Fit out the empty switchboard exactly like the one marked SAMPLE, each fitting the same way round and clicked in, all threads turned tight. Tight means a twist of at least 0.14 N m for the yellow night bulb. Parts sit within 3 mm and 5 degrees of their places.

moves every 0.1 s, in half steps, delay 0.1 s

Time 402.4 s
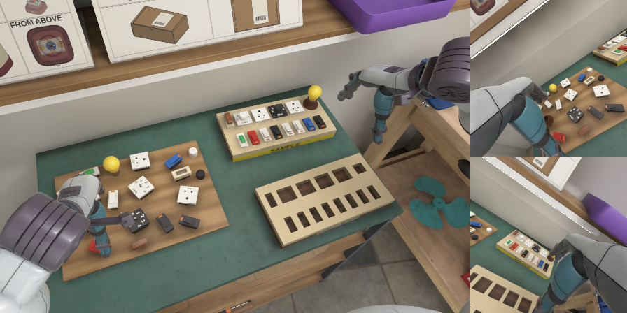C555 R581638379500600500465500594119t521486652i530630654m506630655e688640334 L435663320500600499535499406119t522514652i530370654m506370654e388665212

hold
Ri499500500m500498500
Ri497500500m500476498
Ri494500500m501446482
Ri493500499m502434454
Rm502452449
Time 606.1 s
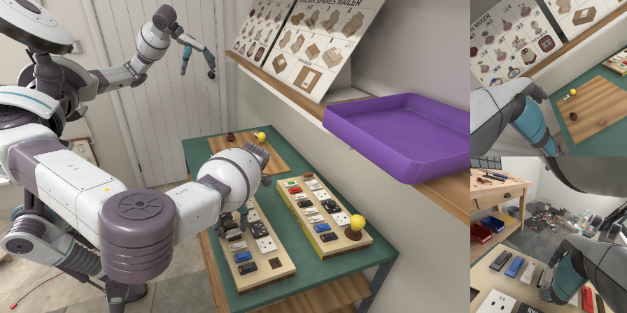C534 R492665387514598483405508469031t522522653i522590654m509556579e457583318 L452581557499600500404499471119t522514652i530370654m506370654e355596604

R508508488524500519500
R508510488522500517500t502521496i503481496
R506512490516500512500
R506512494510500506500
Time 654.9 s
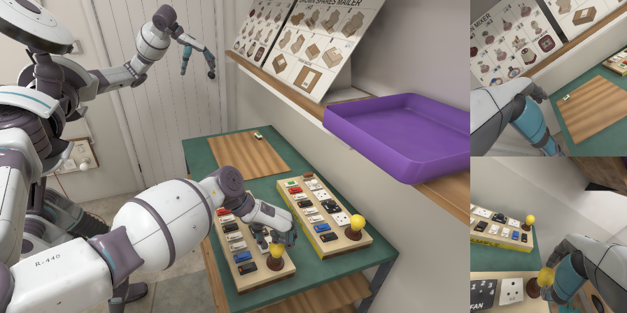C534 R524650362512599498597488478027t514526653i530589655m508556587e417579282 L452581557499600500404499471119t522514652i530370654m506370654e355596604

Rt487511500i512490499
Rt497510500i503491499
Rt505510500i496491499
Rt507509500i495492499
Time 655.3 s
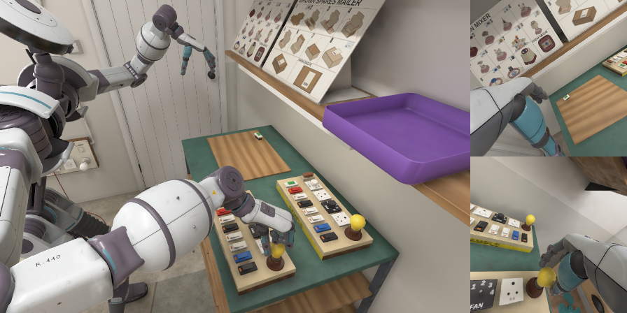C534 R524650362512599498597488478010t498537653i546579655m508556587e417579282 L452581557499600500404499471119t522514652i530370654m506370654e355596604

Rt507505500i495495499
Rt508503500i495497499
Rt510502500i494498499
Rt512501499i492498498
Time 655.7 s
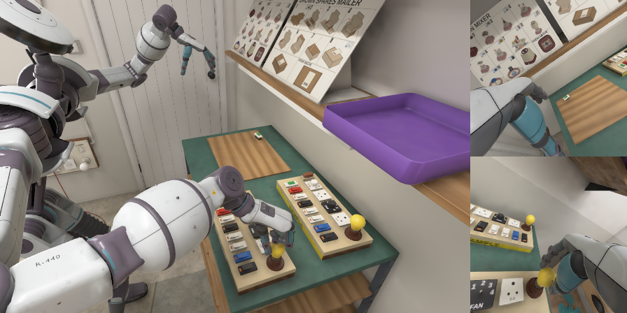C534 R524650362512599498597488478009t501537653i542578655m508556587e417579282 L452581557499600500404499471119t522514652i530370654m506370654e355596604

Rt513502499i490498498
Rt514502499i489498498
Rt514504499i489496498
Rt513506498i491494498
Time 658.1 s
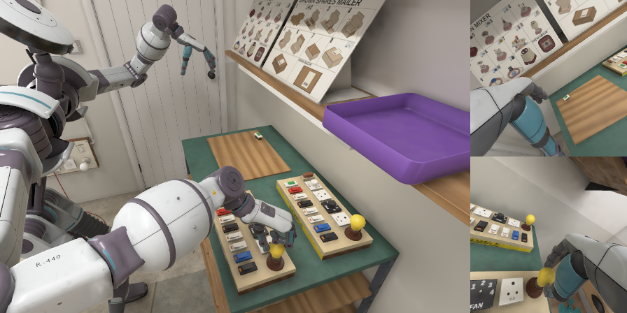C534 R524650362512599498597488478021t515530653i529586655m508556587e417579282 L452581557499600500404499471119t522514652i530370654m506370654e355596604

Rt506499500i495500500
Rt503497500i498503500
Rt501496500i500504500
Rt496497500i505502500
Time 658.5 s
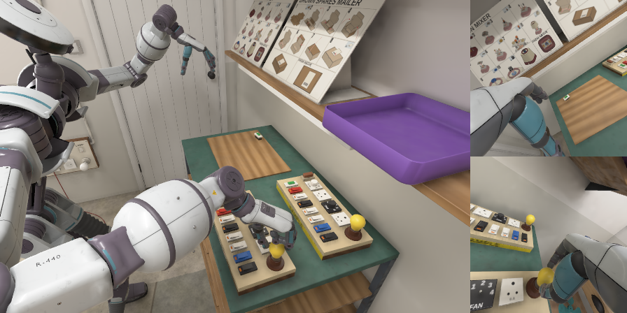C534 R524650362512599498597488478025t522527653i522589655m508556587e417579282 L452581557499600500404499471119t522514652i530370654m506370654e355596604

Rt486501500i513498500
R500502500t479507500i520493500
Rt480511500i519489500
Rt489511499i510490499
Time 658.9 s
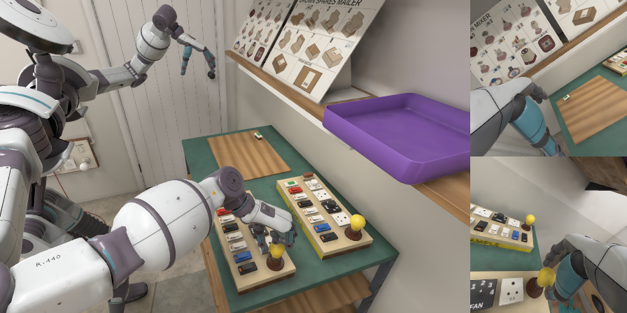C534 R524650362512599498597488478024t509527653i536588655m508556587e417579282 L452581557499600500404499471119t522514652i530370654m506370654e355596604

Rt499510499i501491499
Rt506510500i496491499
Rt507507500i495492499
Rt507504500i495495499
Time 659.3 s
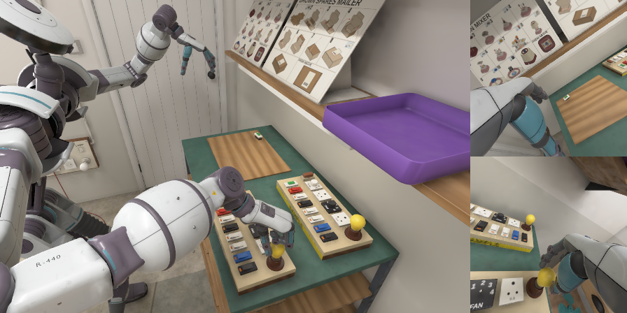C534 R524650362512599498597488478007t499539653i545576655m508556587e417579282 L452581557499600500404499471119t522514652i530370654m506370654e355596604

Rt508503500i494497499
Rt510501500i493498498
R500500500t512501500i492499498
Rt514501499i490498498
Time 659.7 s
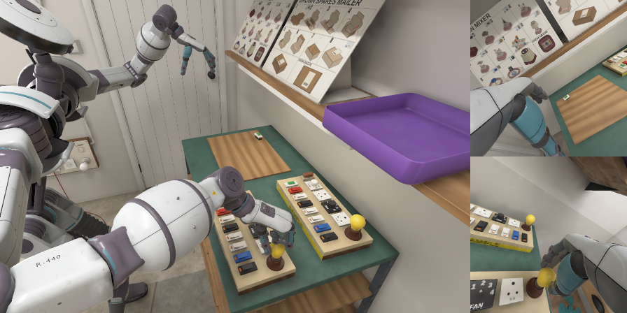C534 R524650362512599498597488478012t503536653i540580655m508556587e417579282 L452581557499600500404499471119t522514652i530370654m506370654e355596604

Rt515502499i489497498
Rt514504499i489495499
Rt512506498i491494498
Rt510507498
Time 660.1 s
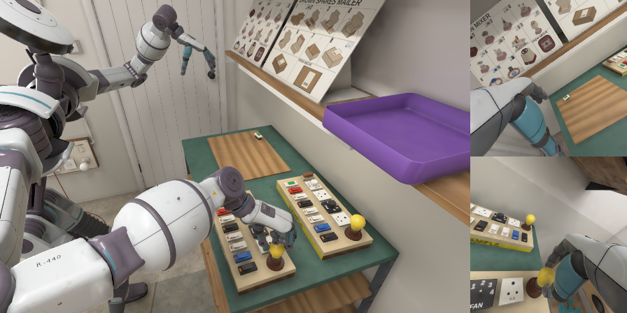C534 R524650362512599498597488478021t515530653i528587655m508556587e417579282 L452581557499600500404499471119t522514652i530370654m506370654e355596604

Rt504498500i497501500
Rt502495500i500504500
Rt498496500i503503500
Rt490499500i510501500
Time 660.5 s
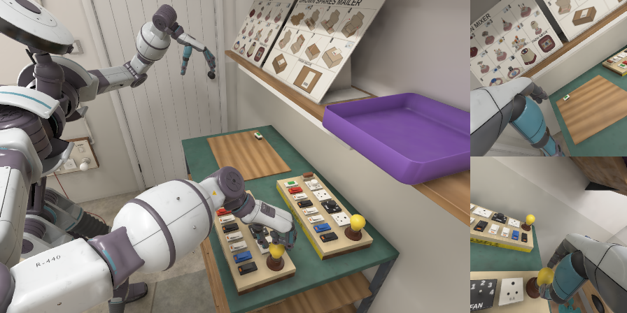C534 R524650362512599498597488478026t522526653i523590655m508556587e417579282 L452581557499600500404499471119t522514652i530370654m506370654e355596604

Rt481505500i517495500
Rt479510500i520490500
Rt485512500i514489500
Rt495511500i505491499
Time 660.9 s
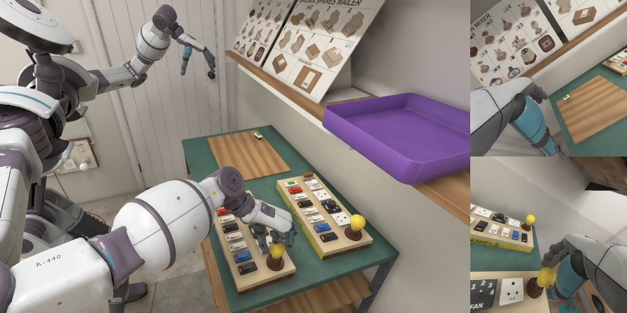C534 R524650362512599498597488478021t504529653i540586655m508556587e417579282 L452581557499600500404499471119t522514652i530370654m506370654e355596604

Rt503510500i497491499
Rt507509499i494492498
Rt507505500i495495499
Rt507503500i495496499
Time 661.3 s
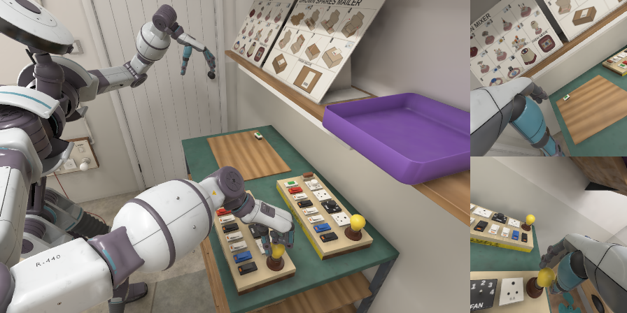C534 R524650362512599498597488478006t499539653i544576655m508556587e417579282 L452581557499600500404499471119t522514652i530370654m506370654e355596604

Rt509502500i494498499
Rt511501499i492499498
Rt513501499i491499498
Rt514502499i490498498
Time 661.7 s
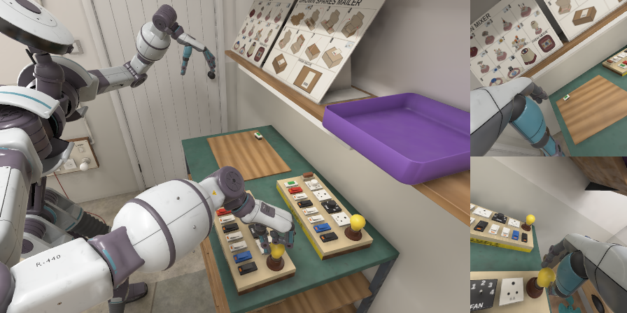C534 R524650362512599498597488478013t504535653i539580655m508556587e417579282 L452581557499600500404499471119t522514652i530370654m506370654e355596604

Rt514504499i490496498
Rt513505499i491495499
Rt511506499i493493499
Rt506499500i496500500
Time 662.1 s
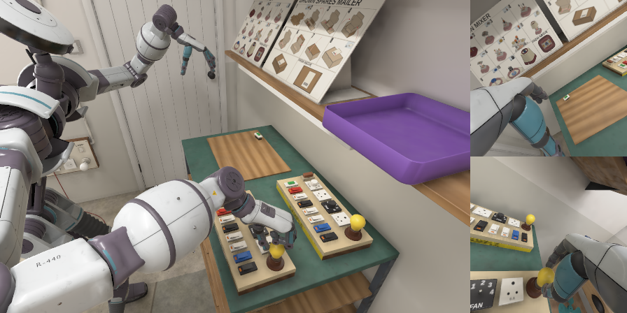C534 R524650362512599498597488478022t518530653i526587655m508556587e417579282 L452581557499600500404499471119t522514652i530370654m506370654e355596604

Rt502496499i498503499
Rt500495499i500504499
R500502500t494497500i507502500
R500502500t485502500i515498500
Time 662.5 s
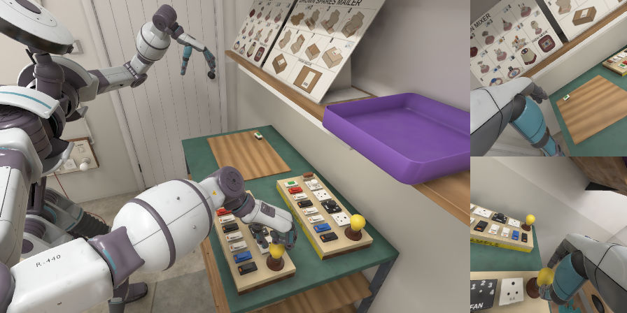C534 R524650362512599498597488478027t521526652i523590654m508556587e417579282 L452581557499600500404499471119t522514652i530370654m506370654e355596604

Rt479509500i520492500
Rt481512500i517489500
Rt491511500i509490500
Rt501510500i500491499
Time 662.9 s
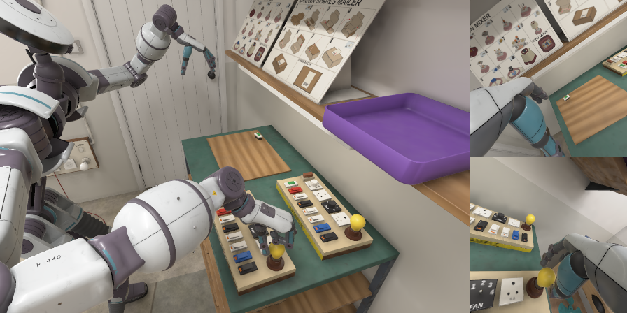C534 R524650362512599498597488478015t498534653i546582655m508556587e417579282 L452581557499600500404499471119t522514652i530370654m506370654e355596604

Rt507509500i495491499
Rt507506500i494494499
Rt507504500
Rt508503500i494497499
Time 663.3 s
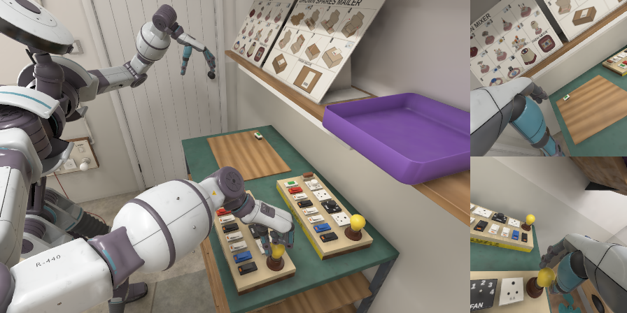C534 R524650362512599498597488478007t500539653i544577655m508556587e417579282 L452581557499600500404499471119t522514652i530370654m506370654e355596604

Rt510502500i493498499
Rt512501499i491499498
Rt514502499i490499498
Rt515503499i490497498
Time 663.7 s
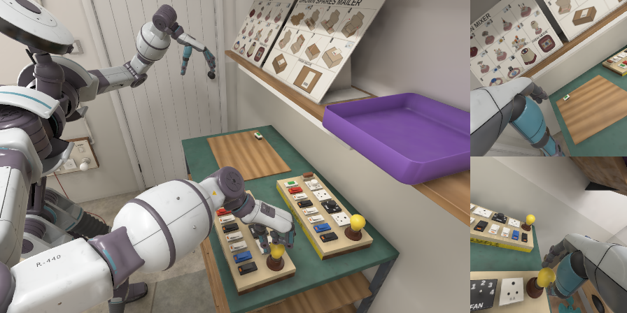C534 R524650362512599498597488478014t505534653i538581656m508556587e417579282 L452581557499600500404499471119t522514652i530370654m506370654e355596604

Rt514505499i490495498
Rt512506498i492494498
Rt506500500i494500500
Rt503498500i497502500
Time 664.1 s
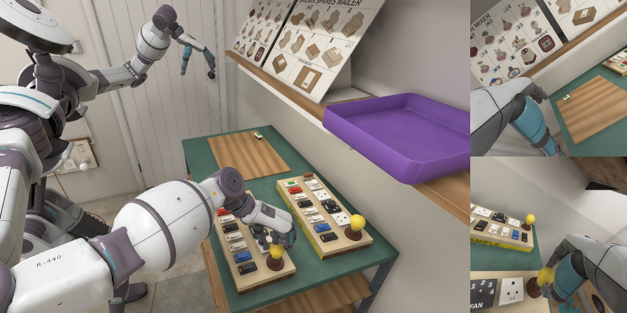C534 R524650362512599498597488478022t519529653i525587655m508556587e417579282 L452581557499600500404499471119t522514652i530370654m506370654e355596604

Rt501496500i499504500
Rt498497500i504502500
Rt489500500i512499500
Rt480506500i519494500
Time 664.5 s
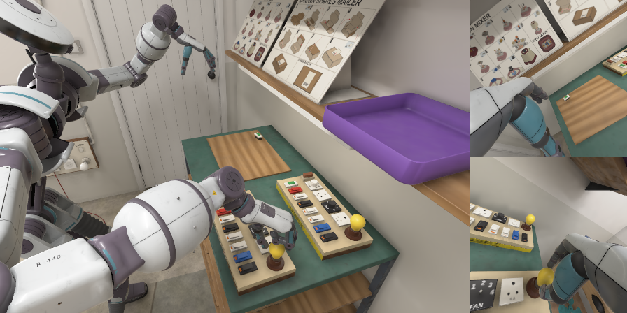C534 R524650362512599498597488478028t520525653i525591655m508556587e417579282 L452581557499600500404499471119t522514652i530370654m506370654e355596604

Rt479511499i520490499
Rt487511499i512490499
Rt497510500i503491499
Rt504509500i496491499
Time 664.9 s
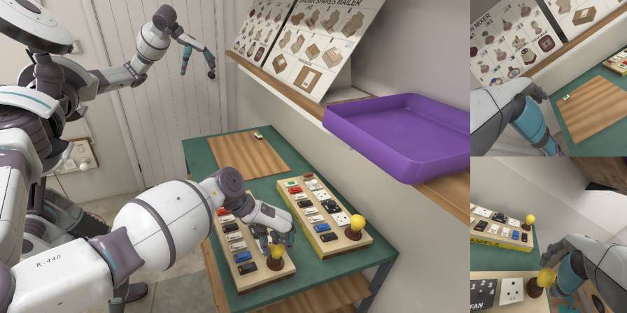C534 R524650362512599498597488478012t498536652i546580654m508556587e417579282 L452581557499600500404499471119t522514652i530370654m506370654e355596604

Rt506508500i494492499
Rt507504500i496495499
Rt507503500i495497499
Rt510502500i494498499
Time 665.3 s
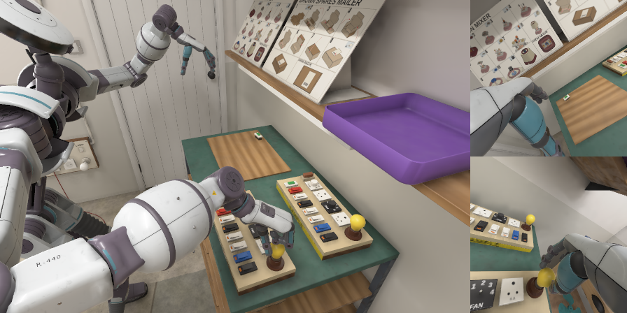C534 R524650362512599498597488478007t500539653i543576655m508556587e417579282 L452581557499600500404499471119t522514652i530370654m506370654e355596604

Rt511501500i492499499
Rt513501499i490499498
Rt514502499i489498498
Rt514504498i489496498
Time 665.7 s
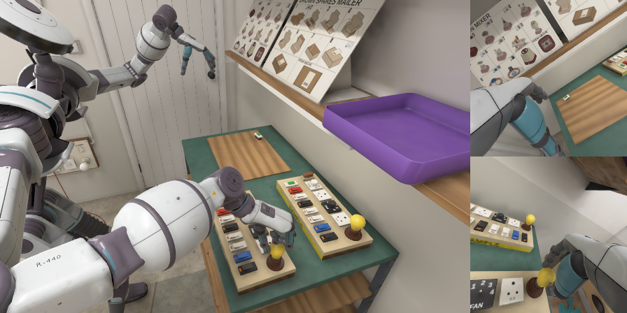C534 R524650362512599498597488478017t509532653i535584655m508556587e417579282 L452581557499600500404499471119t522514652i530370654m506370654e355596604

R500500500t513505499i491495499
Rt510507499i494493499
Rt504498500i497501500
Rt502496500i499504500
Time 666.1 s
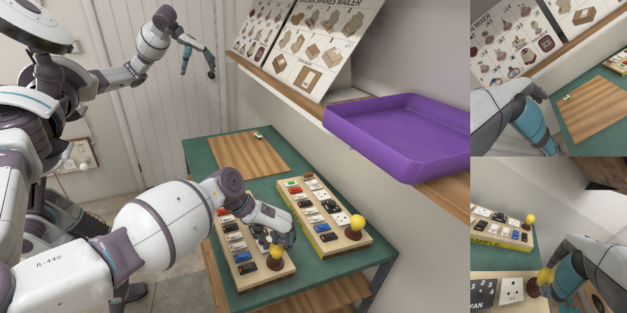C534 R524650362512599498597488478022t521529653i523587655m508556587e417579282 L452581557499600500404499471119t522514652i530370654m506370654e355596604

Rt499495500i501504500
Rt492498500i508501500
Rt483503500i517496500
Rt479509500i521491500
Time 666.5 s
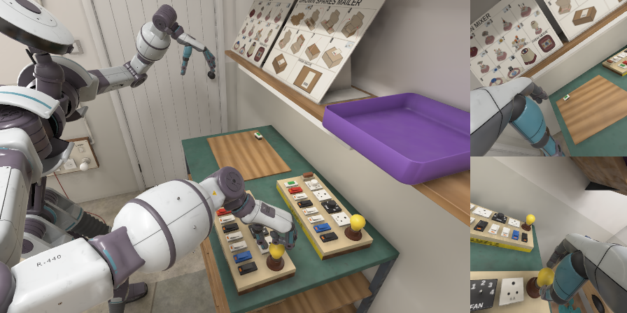C534 R524650362512599498597488478028t517525653i528590655m508556587e417579282 L452581557499600500404499471119t522514652i530370654m506370654e355596604

Rt484512499i516489499
Rt493511499i506490499
Rt502510500i498491499
Rt506509500i495492499
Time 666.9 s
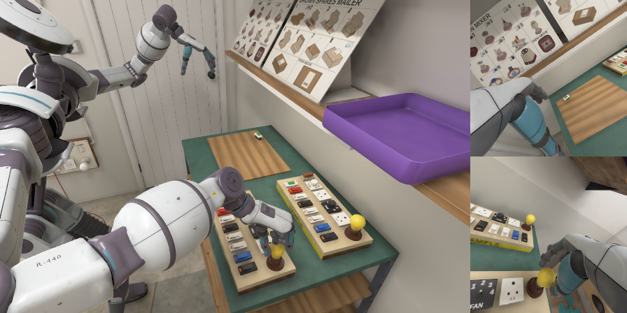C534 R524650362512599498597488478011t498536652i547579655m508556587e417579282 L452581557499600500404499471119t522514652i530370654m506370654e355596604

Rt507505500i495495499
Rt507504500i495497499
Rt508502500i494498499
Rt510501500i493499499
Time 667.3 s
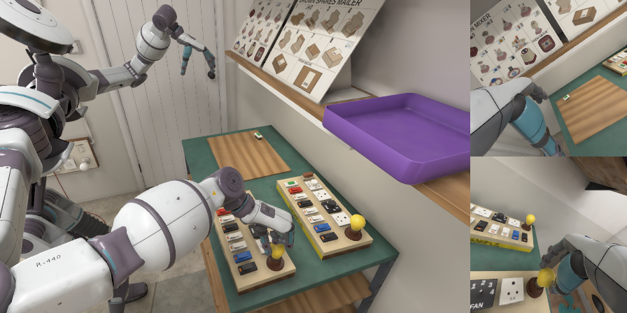C534 R524650362512599498597488478007t501539653i543577655m508556587e417579282 L452581557499600500404499471119t522514652i530370654m506370654e355596604

Rt512501499i491499498
Rt514502499i490498498
Rt514503499i489497498
R500500500t513504499i490495499
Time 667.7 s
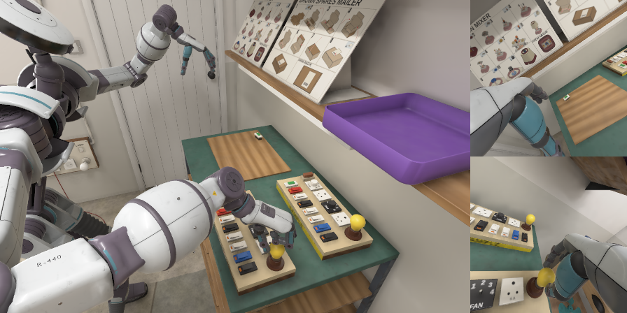C534 R524651362512599498597488478018t511532653i533584655m508556587e417579282 L452581557499600500404499471119t522514652i530370654m506370654e355596604

Rt511506499i492494499
Rt506499500i496500500
Rt503496500i499503500
Rt501495499i500504499
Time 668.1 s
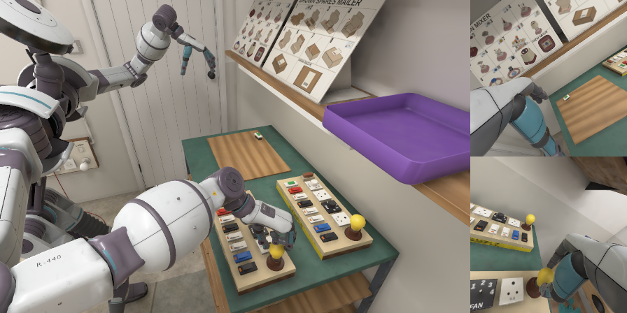C534 R524650362512599498597488478023t521529653i523588655m508556587e417579282 L452581557499600500404499471119t522514652i530370654m506370654e355596604

Rt496497499i505503499
Rt486501500i513499500
Rt479507500i520493500
Rt480511500i519489500
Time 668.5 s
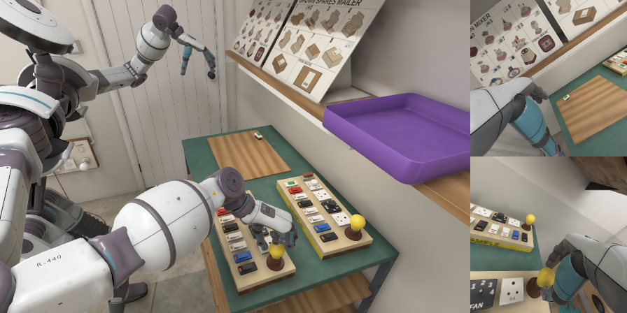C534 R524651362512599498597488478027t513526653i532590655m508556587e417579282 L452581557499600500404499471119t522514652i530370654m506370654e355596604

Rt489511500i510490500
Rt499510500i501491499
Rt505510500i495491499
Rt507508500i495492499
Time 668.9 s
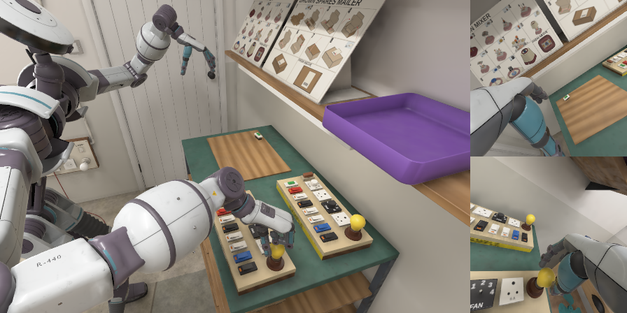C534 R524651362512599498597488478008t499538653i545577654m508556587e417579282 L452581557499600500404499471119t522514652i530370654m506370654e355596604

Rt507504500i496496499
Rt508503500i495497499
Rt509501500i493499499
Rt511501499i491499498
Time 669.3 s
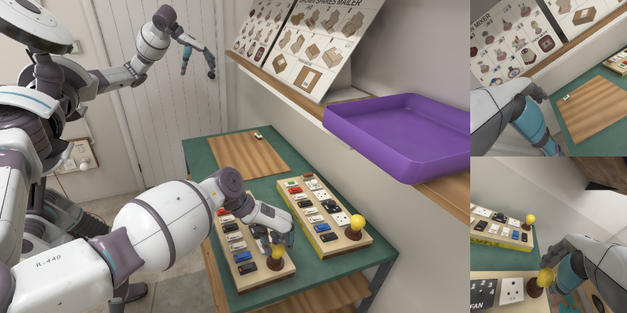C534 R524651362512599498597488478009t502538653i542578655m508556587e417579282 L452581557499600500404499471119t522514652i530370654m506370654e355596604

Rt513501499i490499498
Rt515502499i490498498
R500500500t514504499i490496499
Rt513505499i492494499
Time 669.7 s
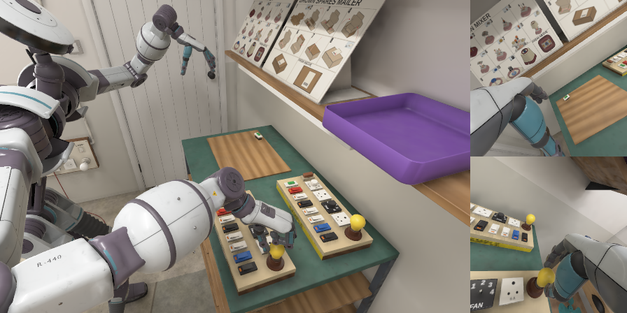C534 R524651362512599498597488478020t513531653i531585655m508556587e417579282 L452581557499600500404499471119t522514652i530370654m506370654e355596604

Ri494493499
Rt504498500i497502500
Rt501495499i499504499
Rt498496500i502504500
